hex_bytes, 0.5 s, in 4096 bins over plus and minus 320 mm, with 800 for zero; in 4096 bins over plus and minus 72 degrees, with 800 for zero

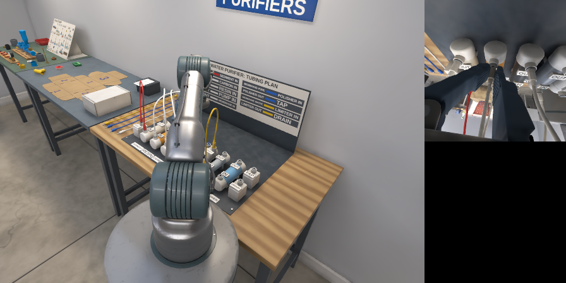R -149 635 1061, -43 84 -33, 57 -3 -82, 12. Base. Camera 727, 2 57 82, 100 -4 0

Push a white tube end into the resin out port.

824800837800800800FFF800800800
